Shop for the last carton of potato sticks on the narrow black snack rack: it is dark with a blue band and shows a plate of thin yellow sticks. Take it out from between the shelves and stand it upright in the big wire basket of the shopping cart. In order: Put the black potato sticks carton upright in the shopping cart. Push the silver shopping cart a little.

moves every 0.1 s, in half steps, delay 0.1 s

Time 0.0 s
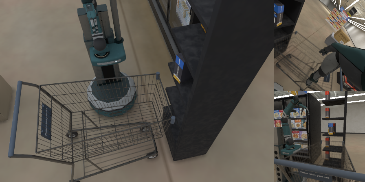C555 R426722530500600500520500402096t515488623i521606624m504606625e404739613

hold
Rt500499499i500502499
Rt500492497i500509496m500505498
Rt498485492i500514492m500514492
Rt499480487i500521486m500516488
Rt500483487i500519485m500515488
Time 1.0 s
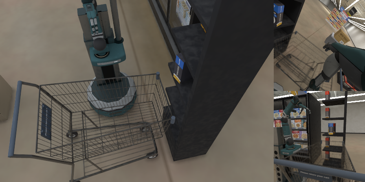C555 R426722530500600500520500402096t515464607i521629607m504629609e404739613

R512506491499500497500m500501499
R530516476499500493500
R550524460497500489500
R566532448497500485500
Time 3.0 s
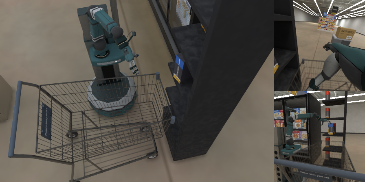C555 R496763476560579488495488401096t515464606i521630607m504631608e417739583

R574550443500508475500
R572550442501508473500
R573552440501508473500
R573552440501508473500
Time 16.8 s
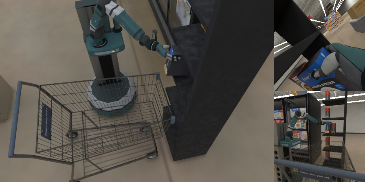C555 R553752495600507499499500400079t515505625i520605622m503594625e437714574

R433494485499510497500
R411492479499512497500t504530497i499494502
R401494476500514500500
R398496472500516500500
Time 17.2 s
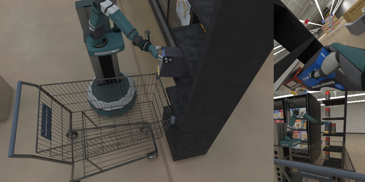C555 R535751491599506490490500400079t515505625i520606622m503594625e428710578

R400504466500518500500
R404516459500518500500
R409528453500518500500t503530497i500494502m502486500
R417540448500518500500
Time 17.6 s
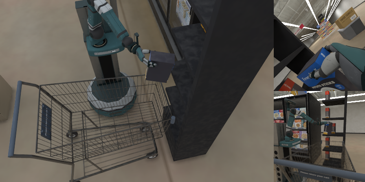C555 R513755481597507476476500403079t515505625i520606622m503594625e422708580

R424550443498518499500
R430554442498518499500
R431558440499516502500i499495501m501485499
R431558440497516501500
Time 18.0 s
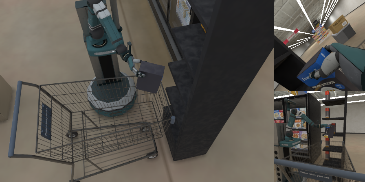C555 R500766470594507466466499406079t514506625i520606622m503594626e423710573

R432558441498516499500
R436560443498516499500
R437566444498514499500
R441572446500514500500
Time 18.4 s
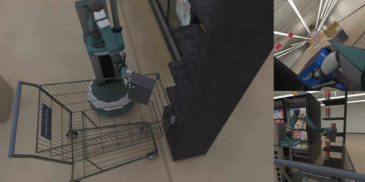C555 R486780457589506455455497411079t514506625i520605622m503594626e426716560

R445576451500512500500
R451582456500512500500
R456586459498510499500
R461590464498508499500
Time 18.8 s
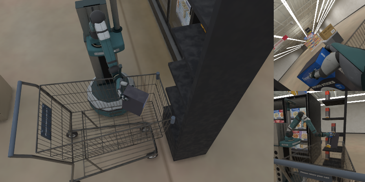C555 R476798447585506448448497415079t514506625i520605622m503594626e428726545

R465594469500508500500
R470598472500506500500
R477600476500506500500
R480600479
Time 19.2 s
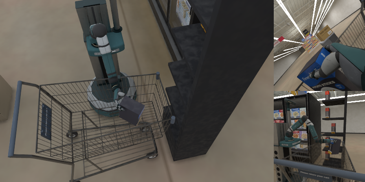C555 R470820440582507444444497417079t514506625i520605622m503594626e430741531

R484600484500504500500
R489602487
R493602489
R493598492498502499500
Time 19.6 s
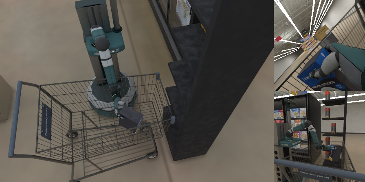C555 R468843437581507442442496418079t514506625i520605622m503594626e432760521

R492582493
R496562495
R497540498
R497524498
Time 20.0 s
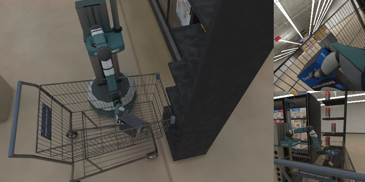C555 R467857436581506442442496419079t514506625i520605622m503594626e433775517

R498510499
hold
R500498500
hold
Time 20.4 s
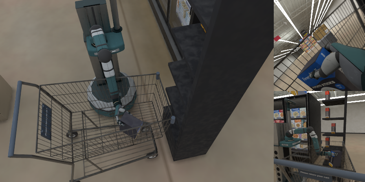C555 R467859436581506442442496419079t514506625i520605622m503594626e433776516

R497498501500500500500
R499506502
R499524502499500502500
R501536503498500503500
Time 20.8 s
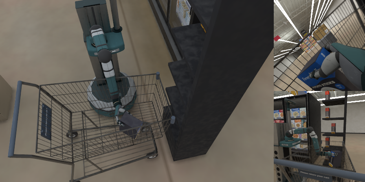C555 R467862436581507442442495419079t514506625i520605622m503594626e433779516

R499538502496500502500
R499530502498500503500
R496520502502500505500
R491510504505502507500
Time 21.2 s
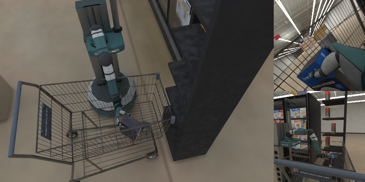C555 R467869436581509442442493419079t515506625i520605622m503594626e433785515

R486506508508502509500
R486504508511502513500
R486506508513502514500t500530497i501497502m501485500
R486506508513500514500
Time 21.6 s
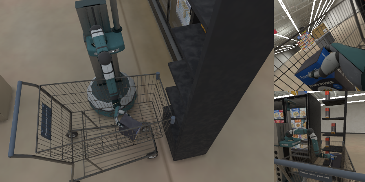C555 R464871438579521442442494419080t518506625i518607621m505595626e432780515

R484506507511500513500
R487504507509500512500t497529497i503494502m499484499
R490504506507500511500
R494504503507500508500
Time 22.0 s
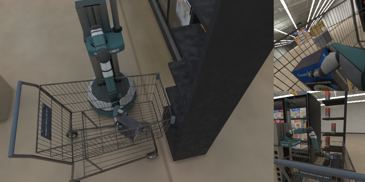C555 R461871440577530443442495419080t519506626i519608621m506595627e430776516

Rt495529497
R497504501
hold
R500504500t494529496i503494502
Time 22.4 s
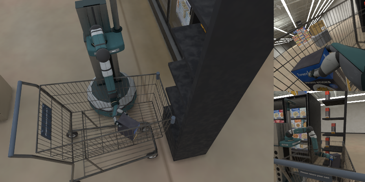C555 R461871440577531443442496419080t518507626i519608621m506595627e430775516

hold
hold
hold
Rt493529496m499483498
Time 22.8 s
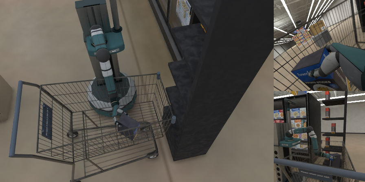C555 R461871440577531443442496419079t518507626i520607621m506595627e430775516

hold
hold
hold
hold
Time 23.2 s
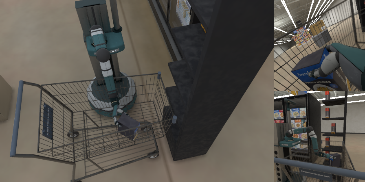C555 R461871440577531444442496419079t518507626i520607621m506596626e430775516

R498504499500500504500
Rt492528496i504494502m498483499
hold
hold
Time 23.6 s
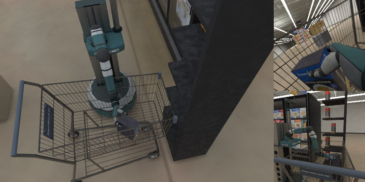C555 R461871440577531444442496419079t517507625i521607621m506595626e430775516

hold
hold
hold
hold
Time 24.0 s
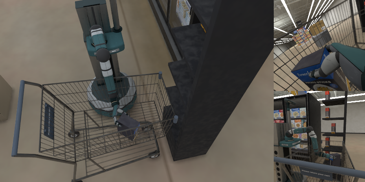C555 R461871440577531444442496419079t516507625i522606621m506596626e430775516

hold
hold
hold
hold
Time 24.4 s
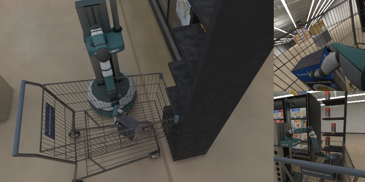C555 R461871440577531444442496419079t516507625i522606621m506596626e430775516

hold
Rt495529496
hold
hold
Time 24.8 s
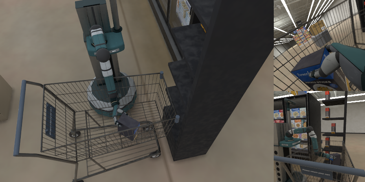C555 R461871440577531444442496419079t516507625i522606621m506596626e430775516

hold
hold
hold
hold
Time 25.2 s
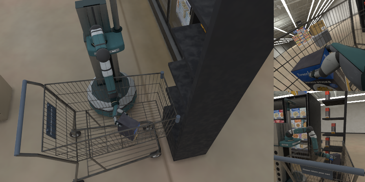C555 R461871440577531444442496419079t516507625i522606621m506596626e430775516

hold
hold
hold
Rt496529496i502495502
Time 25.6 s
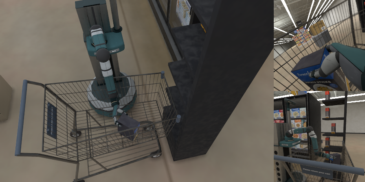C555 R461871440577531444442496419079t516507625i522606621m506596626e430775516

hold
hold
hold
hold
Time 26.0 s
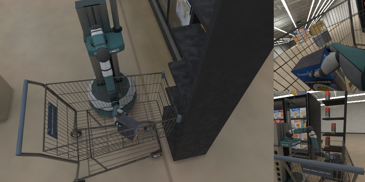C555 R461871440577531443442496419079t516507625i522607621m506596626e430775516

hold
hold
hold
Rt497528496
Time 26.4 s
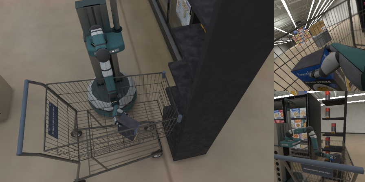C555 R461871440577531443442496419079t516507625i522607621m506596626e430775516

hold
hold
hold
hold
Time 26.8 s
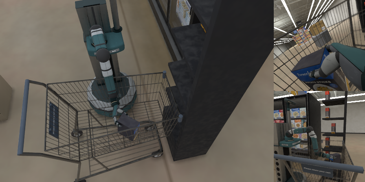C555 R461871440577531443442495419079t516507625i522607621m506596626e430775516

hold
hold
hold
hold
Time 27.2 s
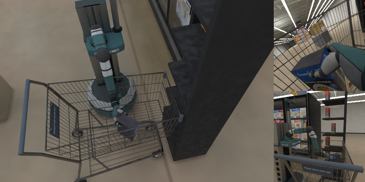C555 R461871440577531443442495419079t516507625i522607621m506596626e430775516

hold
hold
hold
Rt499514500i500497501m499491500
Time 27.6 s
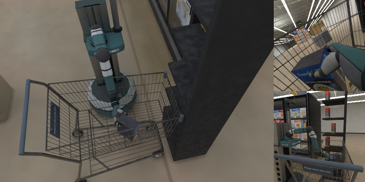C555 R461871440576531443442495419079t516507625i522607621m506596626e430775516

Rt500499500i499500500m500499500
Rt500498500i500502499m500502500
Rt499496500i500504497m500504500
Rt499487499i500513491m500511498
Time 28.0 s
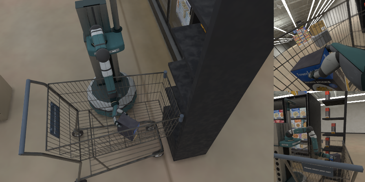C555 R461872440576532444442495419087t516503625i522611619m506599626e430775516

Rt499474493i500520486m499519492
Rt500468486i500521485m499529482
Rt500472483i500516487
Rt497483487i500507495
